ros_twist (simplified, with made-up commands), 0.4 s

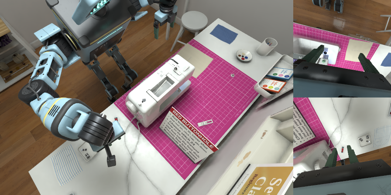R 628 -335 283, -2 3 -100, -16 -99 -2, 32. L 371 221 302, 0 0 -100, 0 100 0, 110. Base. Camera 802 -298 896, -32 27 -91, 69 72 -3

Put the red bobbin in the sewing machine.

right_twist: {linear: {x: 0.043, y: -0.034, z: -0.006}, angular: {x: -0.04, y: 0.00, z: -0.06}}
right_gripper: {position: 0.032}
left_twist: {linear: {x: 0.000, y: 0.000, z: 0.000}, angular: {x: 0.00, y: 0.00, z: 0.00}}
left_gripper: {position: 0.110}
cmd_vel: {linear: {x: 0.000, y: 0.000}, angular: {z: 0.000}}
